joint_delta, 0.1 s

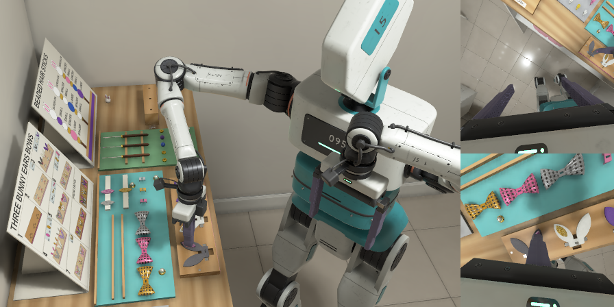R joints 99 61 -120 119 -100 66 129, 392 -274 34, 6 2 -100, -94 -35 -6, 0. L joints 134 37 -97 108 129 -98 72, 347 136 358, 0 0 -100, 0 -100 0, 128. Torso joints 362. Base. Camera 1140 437 1235, -60 -47 -65, -64 77 4

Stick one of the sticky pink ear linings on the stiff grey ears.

R504503503503503505499500 B500500500
